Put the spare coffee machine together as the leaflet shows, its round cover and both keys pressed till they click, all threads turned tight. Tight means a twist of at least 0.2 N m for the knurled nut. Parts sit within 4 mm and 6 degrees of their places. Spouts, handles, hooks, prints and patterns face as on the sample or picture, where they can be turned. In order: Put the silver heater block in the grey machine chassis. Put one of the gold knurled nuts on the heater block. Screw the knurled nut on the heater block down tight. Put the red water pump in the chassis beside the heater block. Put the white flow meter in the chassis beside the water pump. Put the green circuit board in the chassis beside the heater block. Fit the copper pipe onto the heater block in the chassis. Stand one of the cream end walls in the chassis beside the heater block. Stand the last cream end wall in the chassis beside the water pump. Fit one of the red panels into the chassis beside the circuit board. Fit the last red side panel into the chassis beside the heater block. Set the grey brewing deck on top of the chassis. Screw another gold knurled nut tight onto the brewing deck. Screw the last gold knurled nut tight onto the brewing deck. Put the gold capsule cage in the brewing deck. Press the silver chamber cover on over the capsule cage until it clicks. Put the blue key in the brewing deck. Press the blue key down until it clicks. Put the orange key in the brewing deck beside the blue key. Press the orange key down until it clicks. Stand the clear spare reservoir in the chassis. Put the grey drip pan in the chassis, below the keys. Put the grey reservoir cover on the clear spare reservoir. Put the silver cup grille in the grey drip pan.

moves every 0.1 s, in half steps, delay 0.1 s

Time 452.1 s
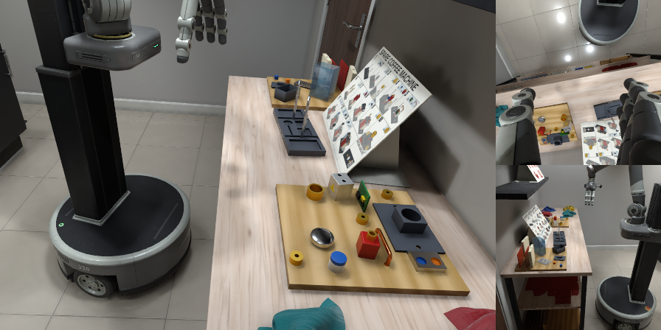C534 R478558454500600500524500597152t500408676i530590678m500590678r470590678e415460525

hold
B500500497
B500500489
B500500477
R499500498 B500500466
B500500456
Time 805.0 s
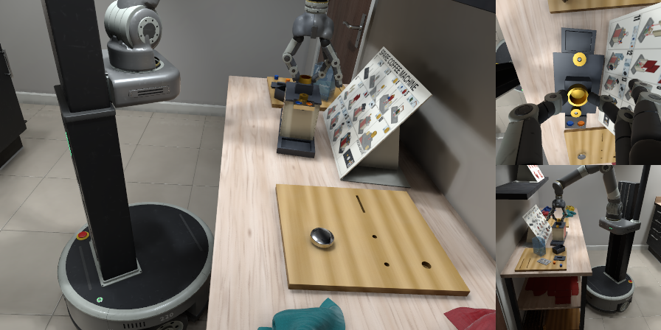C534 R552588503503600501599497488032t500471675i530597676m500526677r470595676e465478531

hold
hold
hold
R500500500
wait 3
Rt500513496i500499500m500482494
Rt500505499m500492498
Rt500499500i500501500m500501500
Rt500498500i500501500m500502500
Rt500497500m500503500
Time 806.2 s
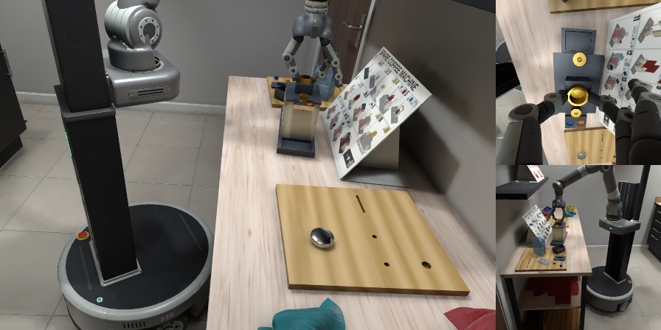C534 R552587503504600501599497488035t500469676i530597676m500527677r470595676e465478531

Rt500496500m500503500
Rt500495500i500511494m500505500r500512494
Ri500519488m500505501r500520489
Ri500520487r500523486
Ri500516488r500516489
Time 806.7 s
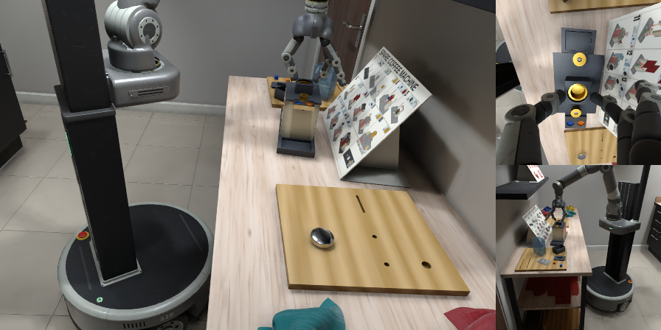C534 R553587503503600501599497488045t500464676i530610669m500532677r470608669e465478531

Ri500511491r500512491
R500494500m500501500r500507494
R498484501r500505496
R498478501i500502498
R499476498
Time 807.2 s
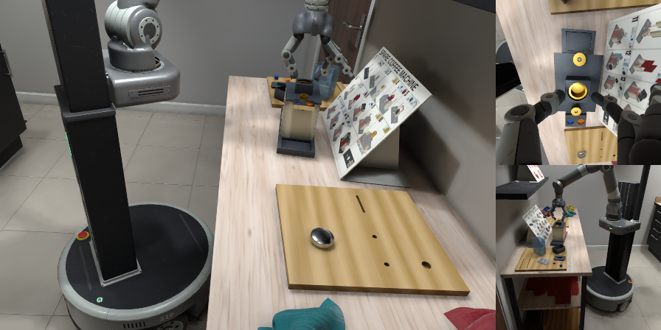C534 R552585503504600501599497488047t500464676i530623658m500534678r470624658e464477530

R500484500
R500494500
hold
hold
R499494490t500493500m500507500
R499490477t500484500m500515500
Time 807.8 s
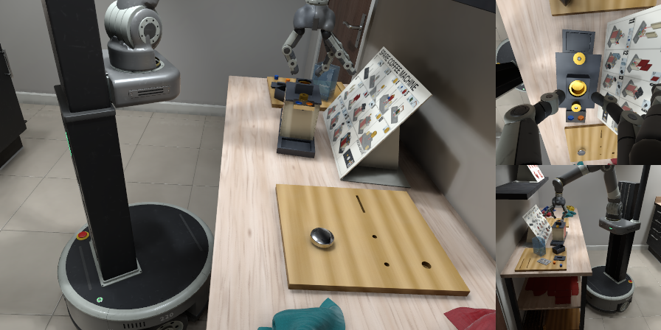C534 R552582503503600501599497488047t500464676i530624657m500534678r470624657e463476529

R499500450t500484500m500516500
R500516423
R500528402
R498532391
R497532389e550518472
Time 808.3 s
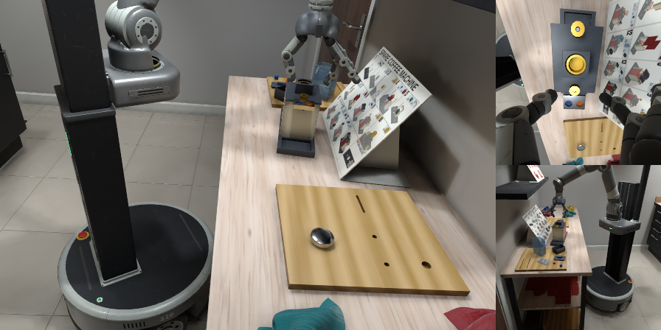C534 R552585486503600501599497488079t500448676i530624657m500550678r470624657e468477524

R495532388e555522471
R497532389
R498532388
R498534388
R497532389497502500500
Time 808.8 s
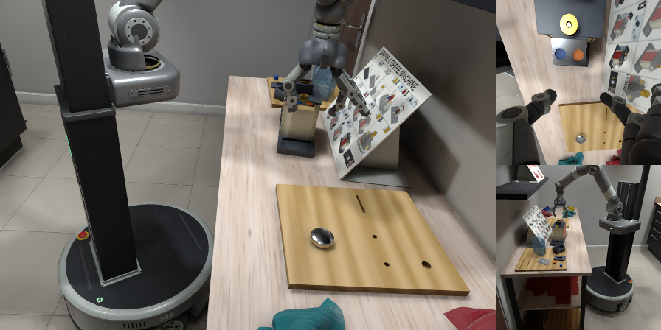C534 R552594455503600501599497488080t500447676i530624657m500551678r470624657e483483514

R497532389
R497532389
R498534388e544542435
R498532388e542546432
R498532391
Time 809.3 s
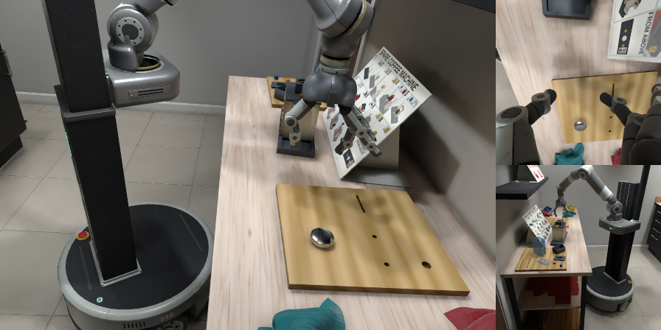C534 R551603423502600501599498487080t500447676i530624657m500551678r470624657e498493496

R497532389
R498534388
R498534391
R499532401
R499528416
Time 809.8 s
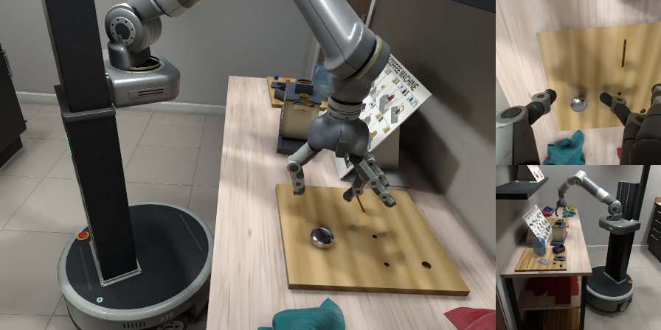C534 R551613392502600501599498487080t500447676i530624657m500551678r470624657e506508473

R498526446
R500524476e508524485
R502514493496500498500
hold
R500498500
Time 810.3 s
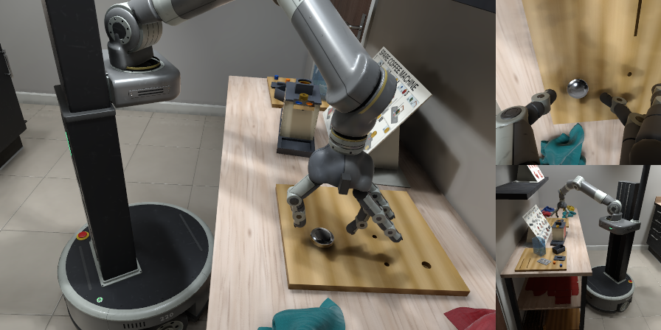C534 R550620379503600500599497487080t500447676i530624657m500551678r470624657e507517462

hold
hold
hold
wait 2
R501510502t500509500m500492500
R501520502t500512500m500488500
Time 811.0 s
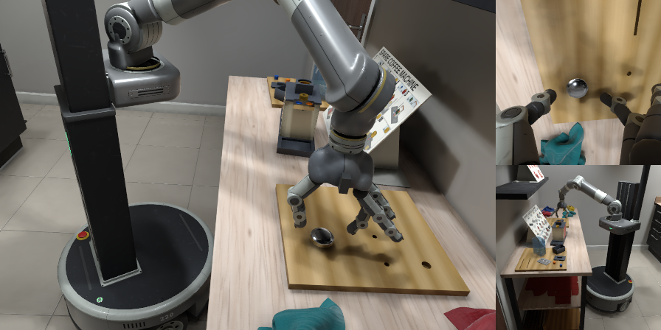C534 R550620379503600499599497487080t500447676i530624657m500551678r470624657e507517463

R500528500t500512500m500488500
R500528500t500512500m500488500
R498524501t500512500m500488500
R498520501t500512500m500488500
R500512500t500504499m500495499
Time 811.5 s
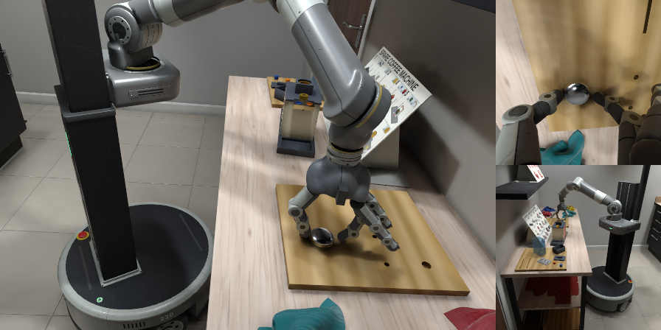C534 R550627379503600499599497487050t500462676i530624657m500535678r470624657e509520462

Rt500514496i500495504m500479493r500497502
Rt500526491i500493506m500461483r500494505
Rt500534487i500492506m500452476r500492507
Rt500533487i500492506r500492506
Rt500534486i500492506m500453476r500492506
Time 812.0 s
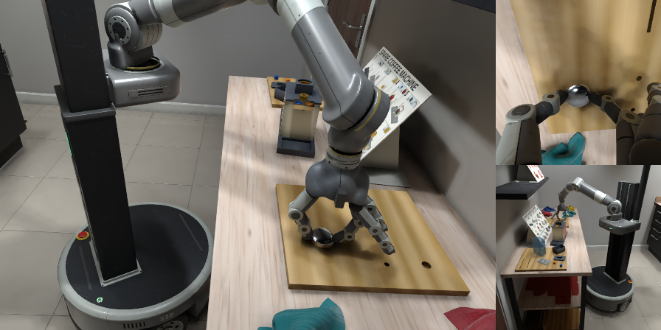C534 R550628379503600499599497487039t500467675i530619662m500529677r470620661e509521461

Ri500492505r500492506
Rt500533487i500492505r500492505
Ri500492505r500492505
Ri500492505
Ri500492504r500494504
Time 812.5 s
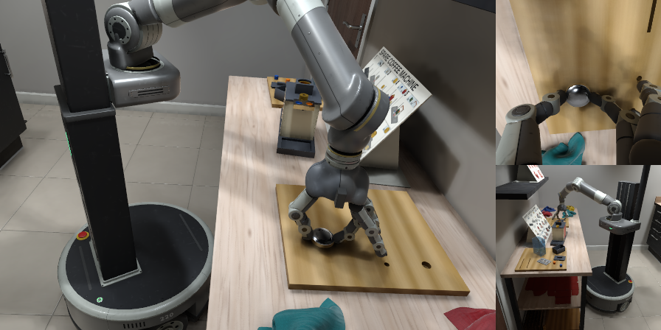C534 R550628379503600499599497487039t500467675i530607669m500529677r470607671e509521461

Ri500492504r500494503
R501500502i500493504
R502490509
R501474520i500497502r500497501
R501458547r500496501
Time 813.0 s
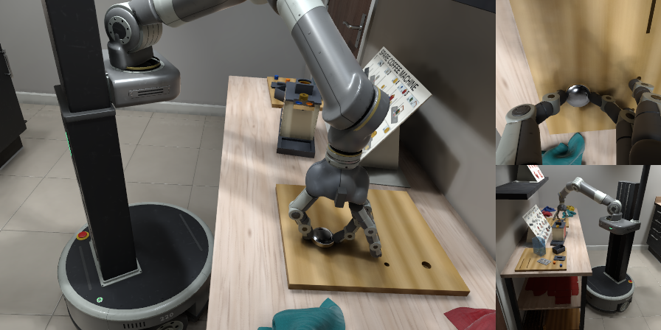C534 R551627379503600500599497487039t500468675i530596676m500529677r470599674e509520462

R500448574
R502444597
R501442605e482438587
R502440607e478442588
R504440608e468444583
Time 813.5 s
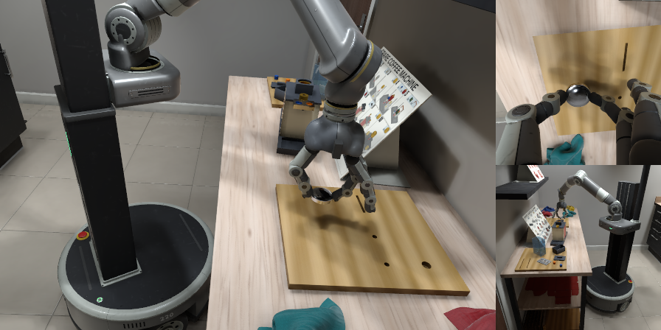C534 R551613400504600499599496487039t500468675i530595676m500529677r470595676e505504480

R502442609e460446579
R502446612e456452575
R503448614e454456572
R503452614
R502454615
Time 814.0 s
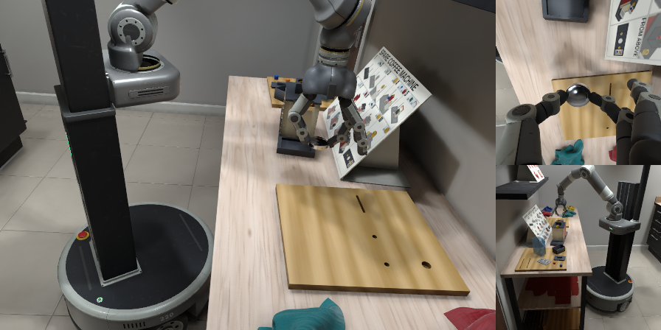C534 R551598431504600499599496487039t500468675i530595676m500529677r470595676e493489503

R502458615
R503460616
R504464618503498503500e448478550
R503468619
R503472619
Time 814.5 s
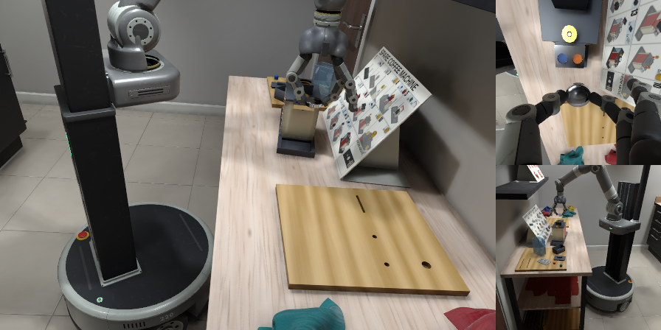C534 R552587463504600499599496488039t500468675i530595676m500529677r470595676e476479518

R503474619
R503476619
R504488608e469498535
R502502591
R502520554
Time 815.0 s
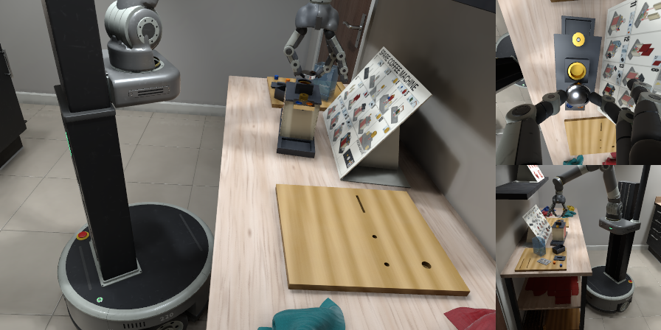C534 R552580496503600499599497488039t500468675i530595676m500529677r470595676e463476528

R502530517
R502522499500500500500
hold
hold
hold
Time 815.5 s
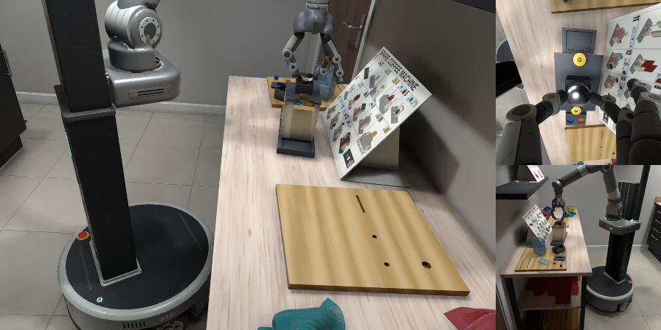C534 R552585503503600499599497488039t500468675i530595676m500529677r470595676e464477531

hold
hold
hold
R500502500
R499508498
R500510497
